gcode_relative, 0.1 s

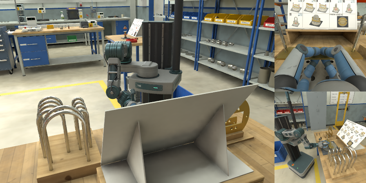R 603 166 69, 75 66 -4, 45 -56 -70, 5, tips 0 -11 156, 11 0 158, 0 13 157, -12 0 157. Base. Camera 1393 470 561, -86 -35 -37, -37 93 -2

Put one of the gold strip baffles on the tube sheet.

G91 G1 X0.0 Y0.0 Z0.0 A0.0 B0.0 C0.0 S6.5
M100 (thumb) 0.0 -4.3 1.2
M100 (index) 6.8 0.0 2.7
M100 (middle) -0.5 6.7 2.6
M100 (ring) -6.2 0.0 2.1
